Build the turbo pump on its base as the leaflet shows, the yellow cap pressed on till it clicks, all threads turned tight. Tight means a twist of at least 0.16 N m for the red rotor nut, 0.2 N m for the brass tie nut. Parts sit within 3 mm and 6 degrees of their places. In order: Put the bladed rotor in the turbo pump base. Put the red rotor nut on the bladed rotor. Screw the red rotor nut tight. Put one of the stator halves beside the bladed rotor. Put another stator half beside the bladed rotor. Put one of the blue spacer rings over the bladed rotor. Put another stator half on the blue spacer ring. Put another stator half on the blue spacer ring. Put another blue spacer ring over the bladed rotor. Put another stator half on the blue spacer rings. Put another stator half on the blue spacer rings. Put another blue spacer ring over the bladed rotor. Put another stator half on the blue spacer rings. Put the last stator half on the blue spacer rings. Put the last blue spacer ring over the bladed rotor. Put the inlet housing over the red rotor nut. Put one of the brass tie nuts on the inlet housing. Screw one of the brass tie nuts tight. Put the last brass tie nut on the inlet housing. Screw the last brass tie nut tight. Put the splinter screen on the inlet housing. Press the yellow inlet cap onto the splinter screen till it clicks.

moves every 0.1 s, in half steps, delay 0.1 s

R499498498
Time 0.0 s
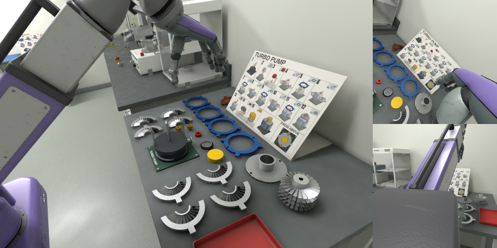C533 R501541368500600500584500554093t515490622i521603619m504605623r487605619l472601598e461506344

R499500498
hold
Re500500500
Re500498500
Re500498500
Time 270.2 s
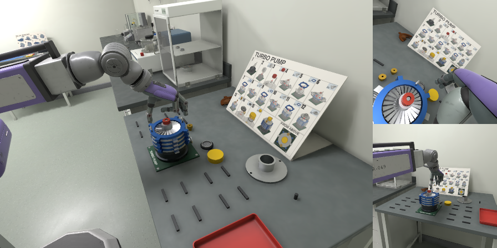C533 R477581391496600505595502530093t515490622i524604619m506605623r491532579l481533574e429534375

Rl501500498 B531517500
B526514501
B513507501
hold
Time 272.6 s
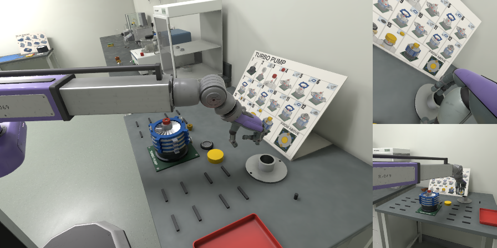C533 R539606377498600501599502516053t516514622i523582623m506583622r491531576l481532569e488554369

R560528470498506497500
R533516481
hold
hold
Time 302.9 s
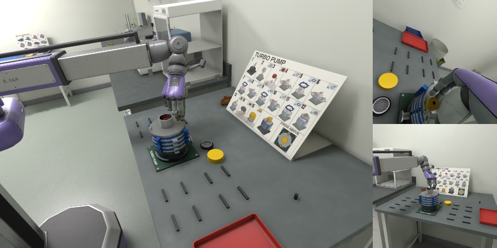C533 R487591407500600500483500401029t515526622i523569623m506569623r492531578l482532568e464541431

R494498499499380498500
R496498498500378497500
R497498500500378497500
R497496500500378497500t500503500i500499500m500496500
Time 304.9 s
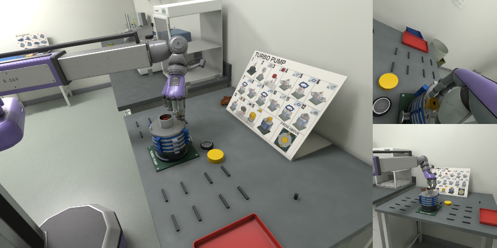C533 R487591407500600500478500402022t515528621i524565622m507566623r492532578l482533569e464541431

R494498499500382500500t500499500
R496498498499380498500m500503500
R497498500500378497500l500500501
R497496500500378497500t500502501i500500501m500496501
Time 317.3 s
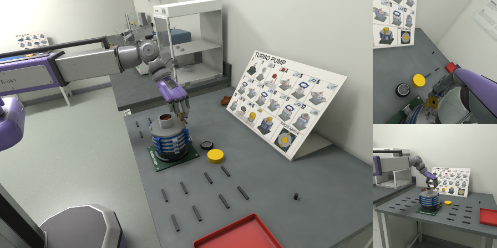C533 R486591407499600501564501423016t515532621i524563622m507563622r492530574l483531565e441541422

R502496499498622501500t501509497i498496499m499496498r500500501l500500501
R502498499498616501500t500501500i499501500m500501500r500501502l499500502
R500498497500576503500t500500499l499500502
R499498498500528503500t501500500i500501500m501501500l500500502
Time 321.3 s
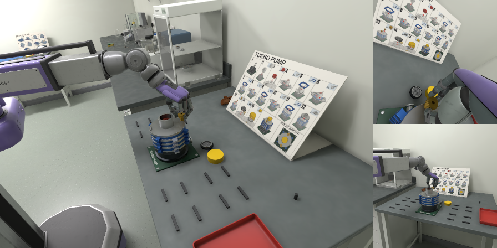C533 R486591407499600500596501471019t515530622i524564623m506564622r491531578l482532570e433541410

R500498500499620498500t506538479i497481493m499482491r501499496
R502498499497622500500t506537480i497480493m499481491r501499496l502500496
R502498499497624500500t506536481i497481494m499482492r500499496l502499496
R502498499498624501500t503520492i498491497m498491496r500500499l500500499
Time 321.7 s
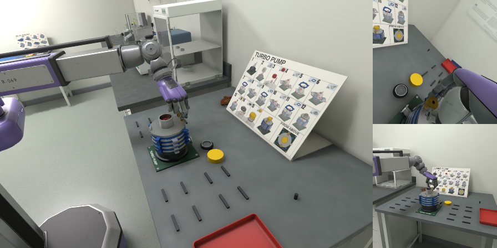C533 R486591407500600500547500412016t514532621i524562622m508562622r492530574l483531565e442541424

R502498499498622501500t501500499i499501500m498499499r499501502l499500502
R500498497498596501500t501500500i500501500m499500500
R499498498498554501500t501500500i500501500m500501500
R499498498501494502500t502501500i500501500l500500501
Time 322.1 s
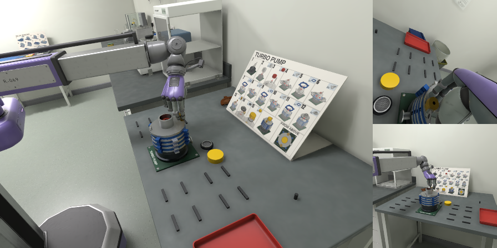C533 R486591407501600500477500403020t513529622i524564622m506564622r491531575l482531566e463541431

R499498498501436502500t502500499i500502500m500501499
R497498500500396500500t502499499i500503500m500502499
R497498500500382500500i500502500
R496496498500380500500i499500500
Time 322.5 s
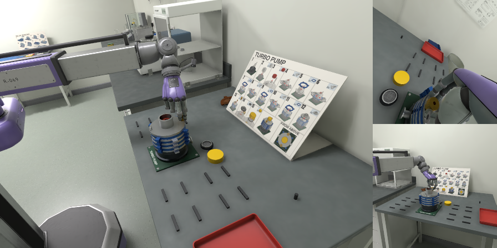C533 R486591407499600500521500402023t515528621i524566622m506566621r491531575l482531566e455541430

R496496498500378497500i500499500
R497498500500378497500t500502501i500500501m500500502r500500503l500502505
R497498500500378497500t500498501i501498501m500499502
R499496498500404497500i500496500m500498501
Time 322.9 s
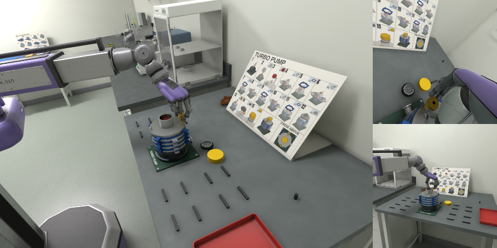C533 R486591407498600500581501441023t515528621i523566623m506567622r491531576l482531567e437541418

R499494496502446496500t500501500i500497500m500499500
R499498498503508498500t501513497i499493499m500495498r500500497l500500499
R498500501502564499500t503528489i498485496m500488494r500499496l501499496
R498500501500604500500t505536482i497479493m499483492
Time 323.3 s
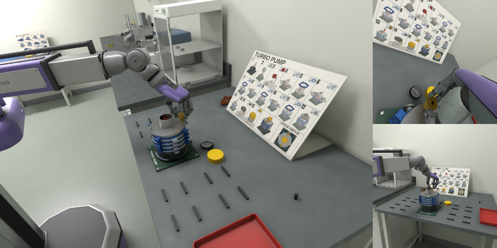C533 R486591406500600500596500471019t514530621i524563623m506563622r491531578l482532569e433541409

R500498500500620500500t507536481i496478492m499484492r500499496l502499496
R500498500499624498500t509536481i496477492m499484493r501499496l502500496
R502498499497624500500t509534483i496478493m500486494r501499496l501500496
R502498499498624501500t505519493i498489497m500493497r500500499l500500499
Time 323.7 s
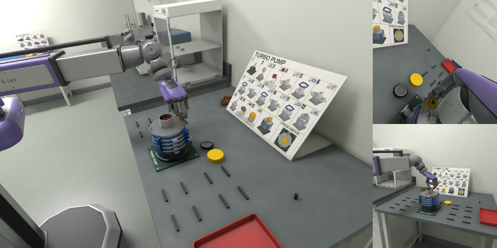C533 R486591407500600501547500412014t511532621i526561623m506560621r492530573l484531564e442541424

R503498500500624503500t501500500i498501500m500501500r499501502l499500502
R502498499500598503500t501500500i500502500
R502498499498554501500m500501500
R499498498498518501500t502500499i499502500m500500499r500500501l500500501
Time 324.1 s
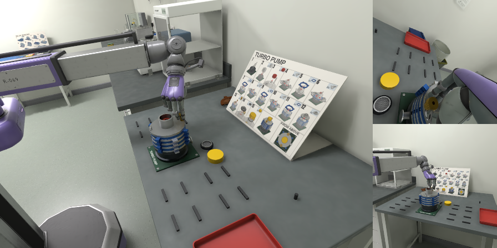C533 R486591407500600500477500403019t510529622i524563623m506563622r491530575l483531565e462541431

Rt501500499m500500499
Rt501498499i500503500m500502499
R500498500501492502500m500503500
R500500500500454500500
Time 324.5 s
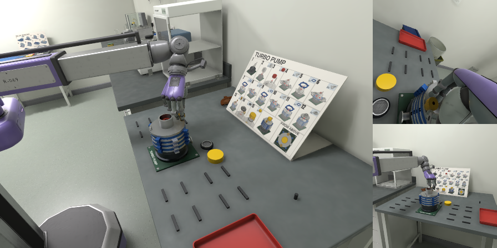C533 R486591407500600500474500403022t512528621i524566623m506564621r491530575l483531565e465541431

R499500498500412500500t501499501i500502500r500500501l500500502
R494498499500388500500t502499501i500502500m500501501l500501504
R496496498502380499500m500502501r500501502l500501502
R497496500500378497500t502500501l500501502
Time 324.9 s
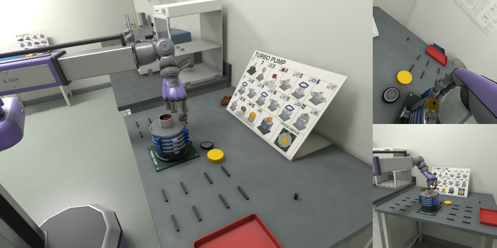C533 R487591407499600500521500402026t513526621i524568623m506567621r491530576l482531567e453542429

R497498500500378497500t502501501i500498500m501501501l500501503
R497498500500378497500t501505500i500495500m501497501
R497496500500386497500t501506500i500495500
R499496498502422496500i500496500m500496500l500500501
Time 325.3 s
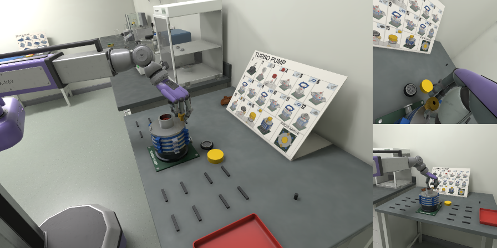C533 R486591407498600499590501457023t515528622i524565623m507567623r491531578l482532570e436541417

R499496498500472497500t501505498i499497499m500499499
R499500498502538499500t502518493i498491498m499493497r500499496l501499498
R498500501503588500500t503529486i498485495m499488494l501499496
R500498500500614500500t504533483i497482494m499485493r500499496l502499496
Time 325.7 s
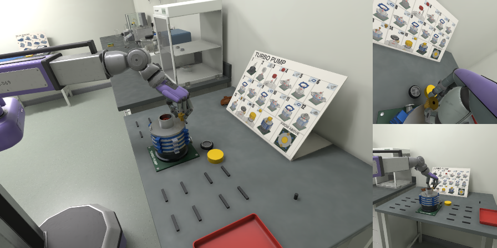C533 R486591407499600500593501463017t515531621i524563623m506563622r491531577l482532569e434541411

R502498499499620498500t504533483i497481494m499485493r500499496l502499496
R500498497497624500500t505533483m499485493r500499496l501500496
R500498497498622501500t504526488i498486496m500489495l501500498
R500498497500622503500t501509497i499496499m501496499r500500501l500500501
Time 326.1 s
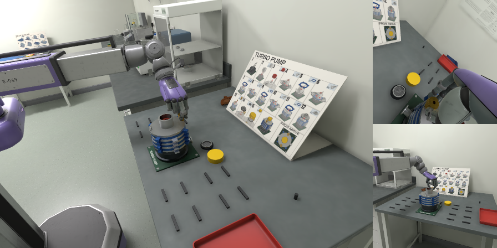C533 R486591407500600501538500407015t514532621i524562623m505562621r491530573l483531563e445542426

R499498498498616501500t500499500i499501500m501501500
R499498498498578501500m500501500r500501502l500500502
R499498498500528503500t501500500i500501500l500500502
R499498498501462502500t501500500i500501500m500501500
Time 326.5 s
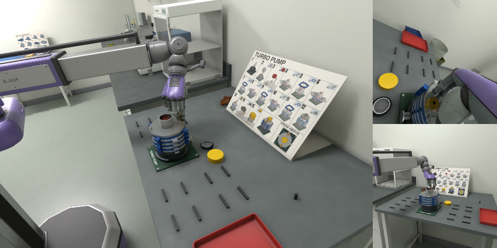C533 R486591407500600500475500403020t514529622i524564623m506565622r492530575l483531565e464541431

R499498498501412502500t501499500i500503500m500502500
R496498498500386500500t501499499m500503500
R496498498500378500500t501499499m500501500
R497496500500378497500t500499499
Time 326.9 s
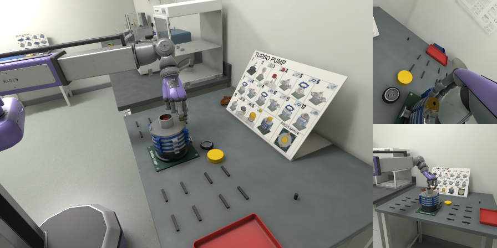C533 R487591407499600500531501405024t515527621i524566623m506567622r492531575l483531566e453541429

R497496500500380497500t500499500i500499500m500500501r500501503l499502505
R497498500500378497500t500498501i500496500m500497501
R497498500500386497500
R499496498502424496500t500500501i500499500m501500500
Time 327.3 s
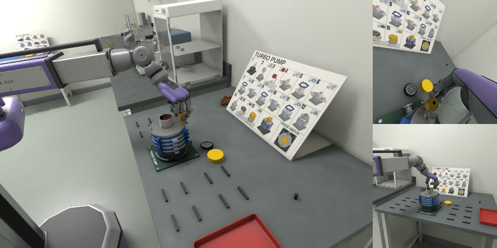C533 R486591407498600499591501458024t515526621i524564623m506566623r492532578l482532570e436541416

R499496498502474496500t501512497i499495499m500495498r500499498l501500500
R497498500502538499500t503527490i498487497m499488495r500499496l501499497
R498500501500586500500t505538480i497480493m499481491l501499496
R500498500500614500500t505535482i497479493r500499496l502499496
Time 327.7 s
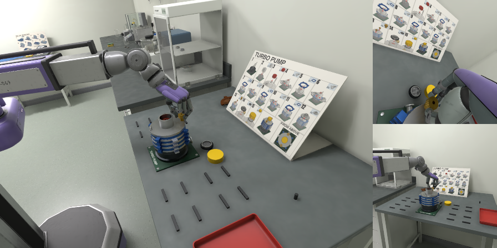C533 R486591407499600500593501463017t515531621i524563623m506562622r492531576l482532568e434542411

R500498500499622498500t506536479i496478491m499482490r500499496l502500496
R500498500499622498500t507535480i496480492m498483491r500499496l501500496
R502498499498622501500t505527487i496486495m500488494l501500498
R502498499500622503500t501509497i499494499m502497499r500500501l500500501
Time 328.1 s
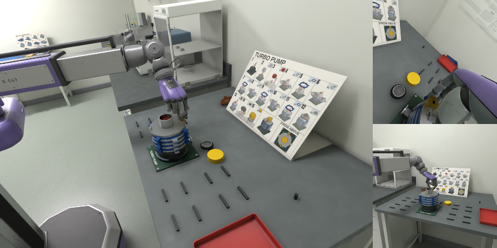C533 R486591407500600501538501407014t514532620i525562622m503560620r492530572l483531563e445542426

R502498499500616503500t500499500i500499500m502502501
R502498499498576501500t500499500i501500500m501502501r500501502l500500502
R502498499498534501500t501499500l500500502
Ri500501500m501501500
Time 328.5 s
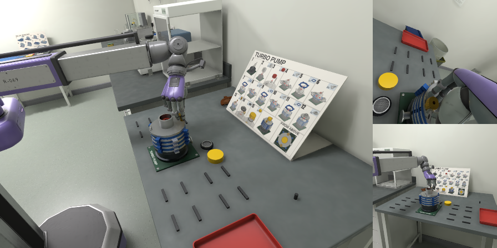C533 R486591407500600500475500403019t513529621i526563623m506564622r492530574l483531564e464541431

R499498498t501498500i500503500m501503500
Rt501497500m501503499
R499498498501476502500
R499498498500432500500i499502500m500501500r500500501l500500502
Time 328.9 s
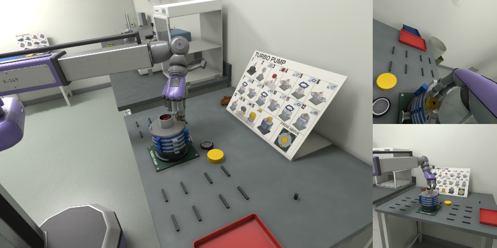C533 R486591407500600500475500403025t514527621i526566623m507567622r492531574l483531565e465542431

R497498500500396500500t501500501i499502500m499501501r500500502
R496498501500382500500i499502500m499501501l500501503
R497496500502380499500m499501501r499500502
R497496500500378497500i499501500l500501502
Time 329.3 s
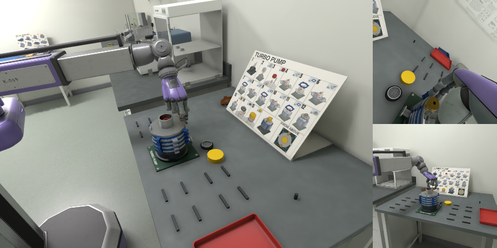C533 R487592407498600500540501408027t515526622i525568623m506568622r492531577l483531567e450542428

R497498500500378497500t500503500i499498500m500498500l499501503
R496498498500378497500t500505500i499497500m500495500
R498496497502402496500i500497500
R498494497502446496500t500499500i500497500m500496500
